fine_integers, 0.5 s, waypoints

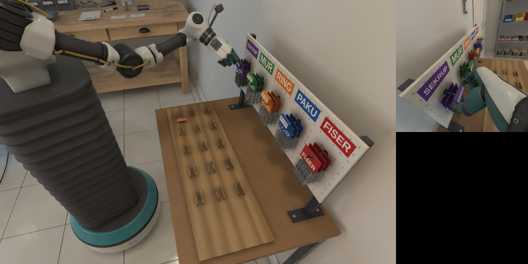R 689 -274 290, 67 -22 -71, -28 -96 3, 29, tips 17 15 124, 14 73 125, 6 45 63, -10 43 56, -22 42 51. Base. Camera 97 -874 716, 38 59 -71, 83 -55 -1
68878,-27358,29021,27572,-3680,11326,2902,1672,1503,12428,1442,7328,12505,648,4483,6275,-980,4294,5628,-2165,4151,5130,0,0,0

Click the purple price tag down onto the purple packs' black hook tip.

68889,-27333,29329,27513,-3666,11363,3696,1673,733,12430,1483,8138,12518,648,4434,6421,-985,4256,5720,-2094,4072,5114,-9,-5,0
